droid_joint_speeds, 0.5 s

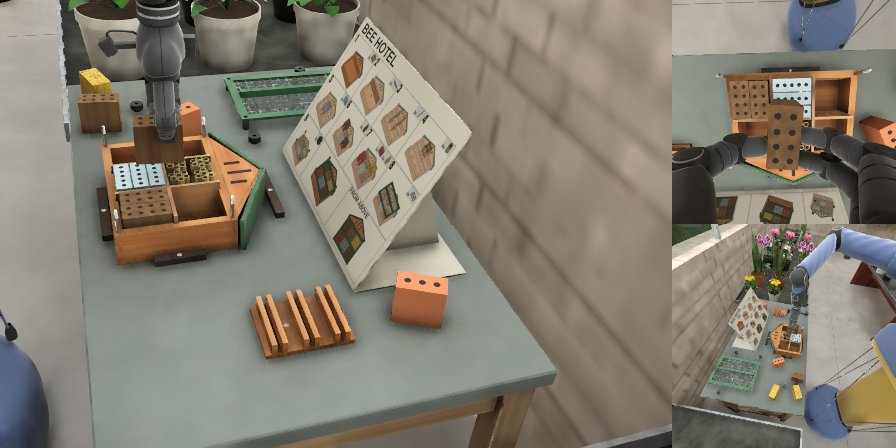R joints 85 68 -104 125 -76 -11 70, 539 -404 166, -1 1 -100, 24 97 0, 30, tips 0 -28 158, 15 25 160, -15 25 160. Torso joints 907. Base. Camera 282 -1409 754, 40 70 -60, 89 -45 7

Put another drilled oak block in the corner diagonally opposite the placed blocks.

[0.06, -0.43, -0.13, -0.17, 0.11, 0.02, 0.11, 0.90, 0.000, 0.000, 0.000, 0.000, 0.000, 0.000, 0.000, 0.000, 0.000, 0.017, 0.000, 0.000, 0.000]
